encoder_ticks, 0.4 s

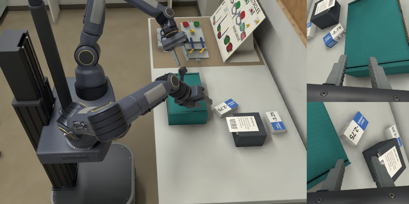R joints 35 34 64 112 87 -41 0, 554 -117 129, 70 20 -69, 71 -30 64, 44. L joints 2 18 -7 105 47 50 32, 495 135 141, 33 -74 -59, -85 4 -52, 36. Torso joints 447. Base. Camera 324 -942 1025, 2 68 -73, 100 -4 -1
2446,2437,2781,3322,3037,1583,2049,44,2069,2249,1968,3248,2583,2618,2417,36,447,0,0,2048

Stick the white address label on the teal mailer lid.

2438,2472,2687,3311,2802,1569,2040,44,2000,2322,1926,3132,2474,2714,2696,36,446,0,0,2048
